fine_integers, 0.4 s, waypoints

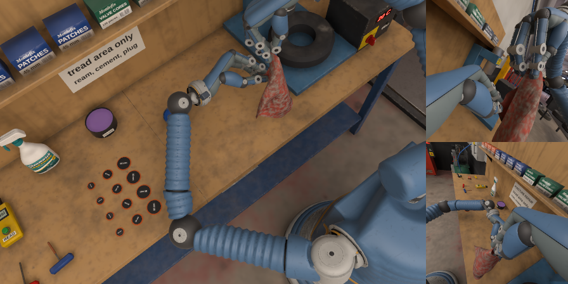R 581 62 1273, -27 6 -96, 66 73 -14, 0, tips 20 66 197, 37 77 199, 7 81 199, -22 81 194. L 619 51 1123, -54 -75 -39, -73 64 -23, 0, tips 26 -61 198, 37 -84 201, 7 -81 199, -22 -80 194. Camera 55 566 2170, 40 -19 -90, -60 -80 -9
58146,6178,127312,-10534,-26629,672,0,1990,6559,19710,3692,7688,19865,684,8071,19857,-2213,8090,19396,61871,5127,112317,6965,-19298,7722,0,2628,-6146,19848,3696,-8390,20090,678,-8076,19883,-2175,-8045,19369

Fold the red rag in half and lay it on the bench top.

58143,6237,127339,-10518,-26635,681,0,2913,8921,18894,3634,6556,19397,781,7511,19664,-2214,8085,19398,61921,5141,112262,7023,-19312,7689,0,2954,-8929,18830,3633,-6505,19382,724,-7534,19589,-2176,-8115,19367
